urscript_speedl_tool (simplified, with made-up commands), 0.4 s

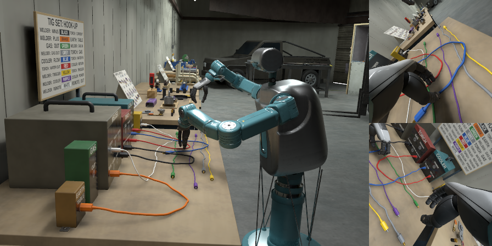R 95 311 2104, -3 99 14, -97 0 -23, 30, tips 15 24 124, 23 69 125, 6 69 126. L 8 488 1748, -1 100 3, 27 3 -96, 30, tips 15 -24 124, 23 -69 125, 6 -69 126. Base. Camera 1324, 1 21 98, 100 -3 0

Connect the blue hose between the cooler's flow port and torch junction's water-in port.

right: speedl(in_tool([0.000, 0.000, 0.000, 0.00, 0.00, 0.00]), a=5)
right: rq_move(177)
right: set_thumb([0.000, 0.000, 0.000])
right: set_index([0.000, 0.000, 0.000])
right: set_middle([0.000, 0.000, 0.000])
left: speedl(in_tool([-0.064, 0.021, -0.092, -0.02, -0.13, -0.29]), a=5)
left: rq_move(175)
left: set_thumb([0.000, 0.000, 0.000])
left: set_index([0.000, 0.000, 0.000])
left: set_middle([0.000, 0.000, 0.000])
set_base([0.000, 0.000, 0.000])
